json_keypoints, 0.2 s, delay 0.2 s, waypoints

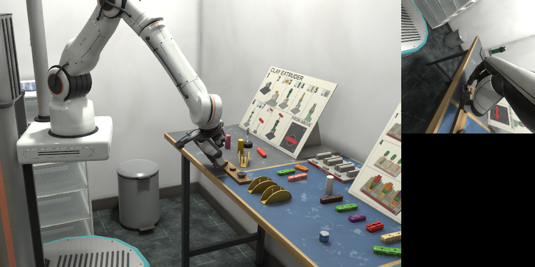R 544 -188 19, 47 12 -87, -23 97 1, 10, tips 24 43 155, 25 86 157, 9 63 92, -15 60 81, -31 59 74. Base. Camera 278 -1434 549, 15 94 -32, 99 -16 1
{"arm": {"points": [487.0, -202.5, 123.8, 547.3, -203.1, 18.9, 540.4, -173.5, 19.2], "thumb": [24.4, 42.7, 155.2], "index": [25.3, 85.9, 157.3], "middle": [8.9, 62.8, 91.9], "ring": [-14.5, 59.7, 81.3], "little": [-30.8, 59.0, 74.2]}, "base": [0.0, 0.0, 0.000]}

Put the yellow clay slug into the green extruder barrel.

{"arm": {"points": [484.5, -203.5, 134.5, 543.6, -198.9, 29.7, 539.0, -179.4, 29.9], "thumb": [24.5, 47.4, 153.6], "index": [26.1, 81.2, 155.7], "middle": [8.9, 62.8, 91.8], "ring": [-14.8, 60.1, 80.9], "little": [-30.3, 58.9, 74.3]}, "base": [0.1, -0.4, -0.001]}
